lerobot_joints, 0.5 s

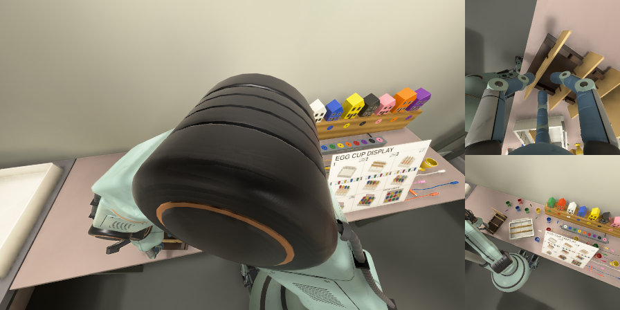R joints -65 26 112 -14 39 86, 178 414 95, 1 0 -100, 98 -19 1, 31, tips 0 -24 147, 21 11 147, -20 12 147. Torso joints 246. Base. Camera 47 197 685, 59 -11 -80, -18 -98 0
{"j1.pos": -64.6, "j2.pos": 26.1, "j3.pos": 111.6, "j4.pos": -14.0, "j5.pos": 39.3, "j6.pos": 86.0, "grip.pos": 22, "thumb_x.pos": 0.0, "thumb_y.pos": -23.6, "thumb_z.pos": 146.7, "index_x.pos": 20.7, "index_y.pos": 11.5, "index_z.pos": 146.9, "middle_x.pos": -20.0, "middle_y.pos": 11.7, "middle_z.pos": 146.9, "t1.pos": 245.7, "forward.pos": 0.0, "left.pos": 0.0, "turn_left.pos": 0.0}

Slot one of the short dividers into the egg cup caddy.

{"j1.pos": -64.3, "j2.pos": 28.0, "j3.pos": 111.9, "j4.pos": -14.6, "j5.pos": 37.0, "j6.pos": 86.9, "grip.pos": 14, "thumb_x.pos": 0.0, "thumb_y.pos": -18.6, "thumb_z.pos": 146.7, "index_x.pos": 15.7, "index_y.pos": 8.5, "index_z.pos": 146.9, "middle_x.pos": -15.0, "middle_y.pos": 8.7, "middle_z.pos": 146.9, "t1.pos": 245.6, "forward.pos": 0.1, "left.pos": -0.1, "turn_left.pos": 0.0}
